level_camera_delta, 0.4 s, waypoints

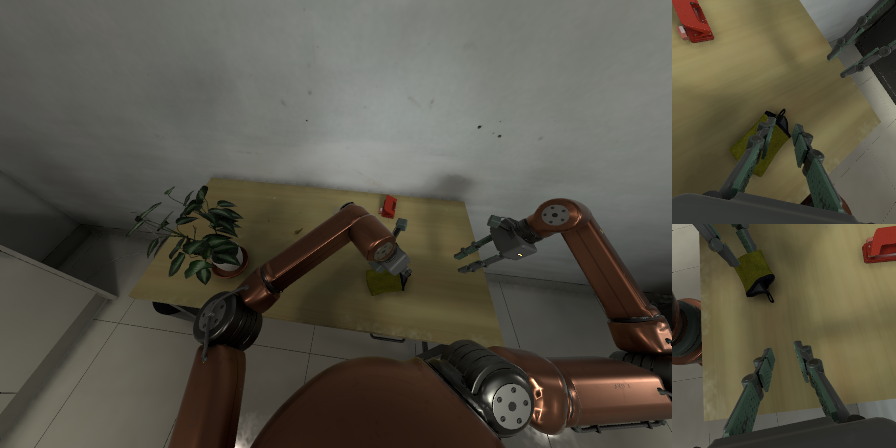R 406 641 334, -42 91 3, 5 0 100, 37. L 199 629 310, 46 87 19, 56 -12 -82, 32. Camera 743, 0 80 60, 100 0 0

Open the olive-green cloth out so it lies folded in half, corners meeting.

R500500500500500500500 L541531499508507515500
